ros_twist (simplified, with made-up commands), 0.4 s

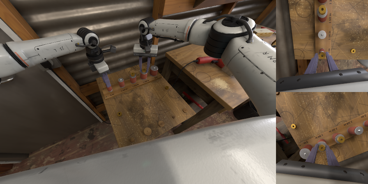R 608 -157 847, 0 0 -100, 31 95 0, 34. L 541 94 847, 0 0 -100, -92 -40 0, 34. Base. Head -12 55. Camera 141 -15 1276, 56 -12 -82, -21 -98 0

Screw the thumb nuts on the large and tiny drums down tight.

right_twist: {linear: {x: 0.000, y: 0.000, z: 0.000}, angular: {x: 0.00, y: 0.00, z: 0.01}}
right_gripper: {position: 0.014}
left_twist: {linear: {x: 0.000, y: 0.000, z: 0.000}, angular: {x: 0.00, y: 0.00, z: 0.01}}
left_gripper: {position: 0.014}
cmd_vel: {linear: {x: 0.000, y: 0.000}, angular: {z: 0.000}}
head: {pan: 0.00, tilt: 0.00}
